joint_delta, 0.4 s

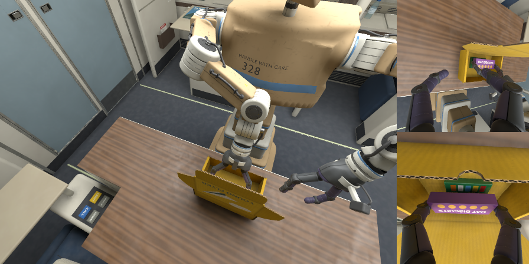R joints 105 -14 -114 76 -67 -15 91, 499 0 55, 54 0 -84, 0 100 0, 114, tips 0 -67 146, 0 64 147. L joints 120 38 -105 99 -59 16 -100, 487 179 187, 29 -38 -88, 14 -89 43, 65, tips 0 45 146, 0 -37 147. Torso joints 442. Base. Camera 708 7 683, -50 -26 -82, -41 91 -4

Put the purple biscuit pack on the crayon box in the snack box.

R479497488495512483499485t500506501i500489502 L434494527275543725460482t500493500i500510499 B500500500
